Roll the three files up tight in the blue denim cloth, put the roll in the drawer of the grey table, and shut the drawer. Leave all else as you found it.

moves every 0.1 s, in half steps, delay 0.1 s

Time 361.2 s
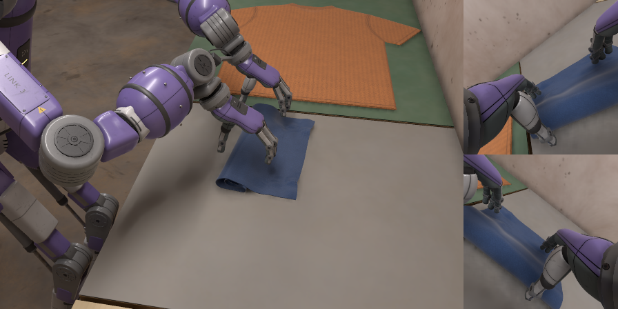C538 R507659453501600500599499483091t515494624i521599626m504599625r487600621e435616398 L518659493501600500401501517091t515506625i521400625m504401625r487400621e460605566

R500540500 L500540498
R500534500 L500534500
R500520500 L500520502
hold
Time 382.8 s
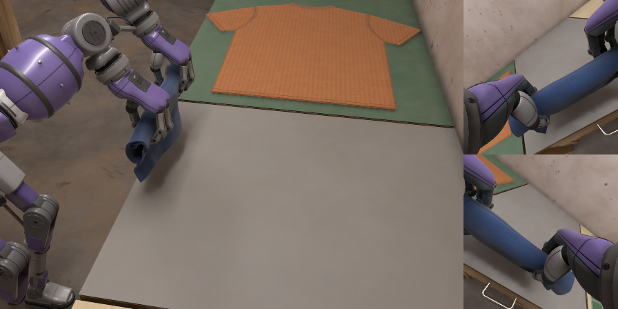C538 R459636440492600501598508484015t515528624i521558625m504558625r487554622e390604387 L465636481492600501402492516020t515474625i521439626m504439625r487446622e423596557

B494499500
B492498500
B491498501
B491498501
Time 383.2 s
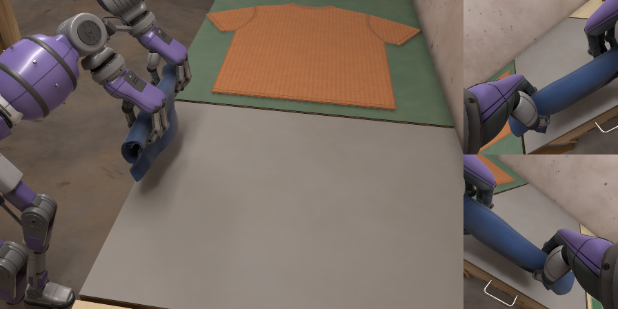C538 R456636440492600501598508484015t515528624i521558625m504558625r487554622e388604387 L462636481492600501402492516020t515474625i521439626m504439625r487446622e420596557

B491498500
B492499500
B493499500
B495499500
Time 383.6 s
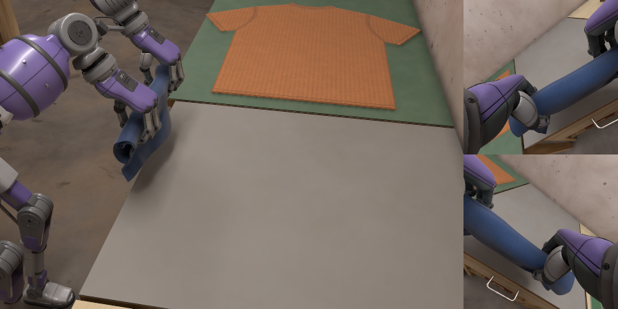C538 R452636440492600501598508484015t515528624i521558625m504558625r487554622e384604387 L459636481492600501402492516020t515474625i521439626m504439625r487446622e416596557

hold
hold
hold
hold
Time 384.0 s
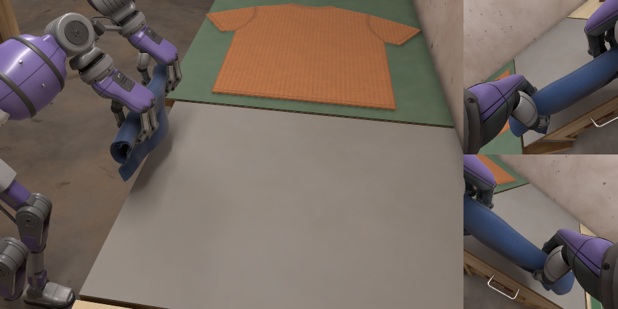C538 R452636440492600501598508484015t515528624i521558625m504558625r487554622e383604387 L458636481492600501402492516020t515474625i521439626m504439625r487446622e415596557

hold
hold
hold
hold
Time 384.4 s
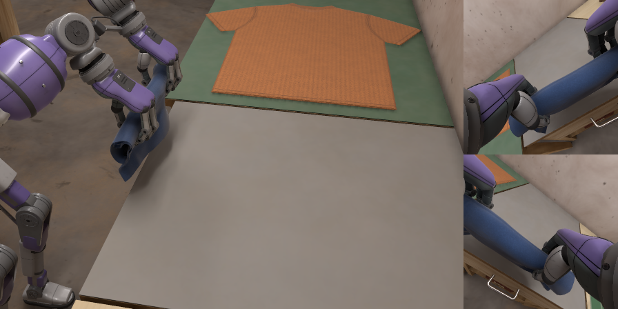C538 R452636440492600501598508484015t515528624i521558625m504558625r487554622e383604387 L458636481492600501402492516020t515474625i521439626m504439625r487446622e415596557

hold
hold
hold
hold
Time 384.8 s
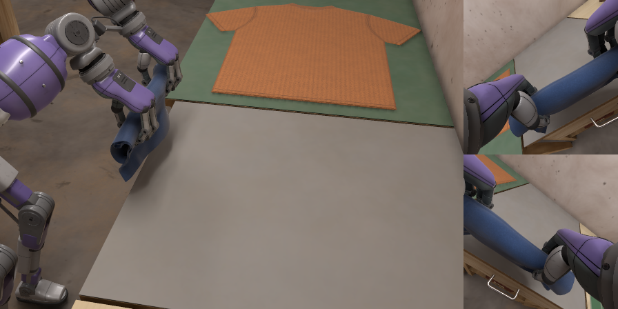C538 R452636440492600501598508484015t515528624i521558625m504558625r487554622e383604387 L458636481492600501402492516020t515474625i521439626m504439625r487446622e415596557

R472506505500500502500 L472506505500500502500
R445512510501500506500 L445512510501502506500
R427518513501500508500 L427518513501502508500
R427520513501502508500 L427520513501502508500
